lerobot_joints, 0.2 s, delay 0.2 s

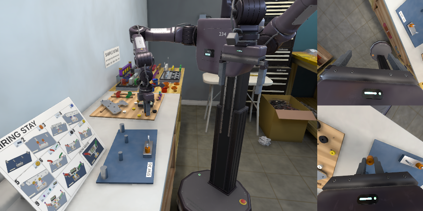R joints 94 49 -113 111 -70 -5 -11, 422 -209 975, 0 0 -100, 32 95 0, 23. L joints -25 138 34 104 -77 40 134, 460 304 1248, 0 0 -100, 0 -100 0, 110. Torso joints 850. Base. Camera 1055 594 1441, -61 -69 -39, -74 67 -2
{"right_j1.pos": 94.1, "right_j2.pos": 48.8, "right_j3.pos": -113.2, "right_j4.pos": 111.0, "right_j5.pos": -70.3, "right_j6.pos": -4.8, "right_j7.pos": -10.5, "right_grip.pos": 21, "left_j1.pos": -24.8, "left_j2.pos": 137.7, "left_j3.pos": 33.7, "left_j4.pos": 104.4, "left_j5.pos": -76.5, "left_j6.pos": 40.3, "left_j7.pos": 133.9, "left_grip.pos": 100, "t1.pos": 850.4, "forward.pos": 0.0, "left.pos": 0.0, "turn_left.pos": 0.0}

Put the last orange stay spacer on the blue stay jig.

{"right_j1.pos": 93.3, "right_j2.pos": 30.7, "right_j3.pos": -110.8, "right_j4.pos": 94.9, "right_j5.pos": -70.5, "right_j6.pos": 1.2, "right_j7.pos": -8.2, "right_grip.pos": 0, "left_j1.pos": -24.6, "left_j2.pos": 137.7, "left_j3.pos": 33.8, "left_j4.pos": 104.4, "left_j5.pos": -76.6, "left_j6.pos": 40.4, "left_j7.pos": 133.8, "left_grip.pos": 100, "t1.pos": 849.8, "forward.pos": 0.0, "left.pos": 0.0, "turn_left.pos": 0.0}
